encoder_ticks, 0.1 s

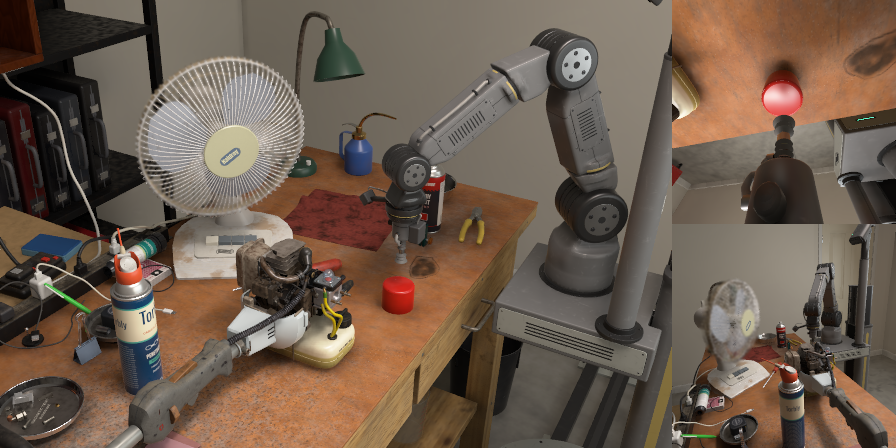R joints -36 14 12 113 -4 54 51, 341 305 104, 0 0 -100, 0 -100 0, 40. Torso joints 476. Base. Camera -185 1475 868, 44 -76 -47, -86 -50 1
1635,2204,2189,3332,2006,2664,2623,40,476,0,0,2048

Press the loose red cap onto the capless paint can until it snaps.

1633,2212,2189,3336,2004,2648,2626,40,476,0,0,2048
